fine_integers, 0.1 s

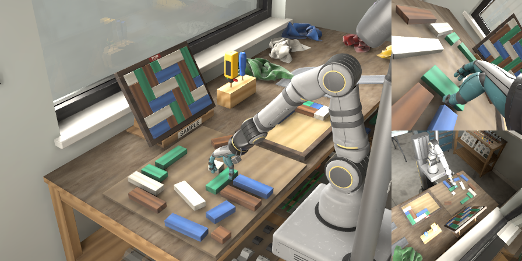R 442 54 50, 0 0 -100, 100 3 0, 52, tips 13 7 105, 18 71 105, 3 71 105. Base. Camera -294 1040 959, 55 -65 -52, -78 -63 -3
44197,5351,4955,-21897,-22456,-7,5158,1276,690,10458,1813,7090,10547,327,7126,10538,0,0,0

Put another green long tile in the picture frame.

44218,5322,3133,-21944,-22456,-47,4771,1276,990,10458,1813,6790,10547,327,6826,10538,1,10,0
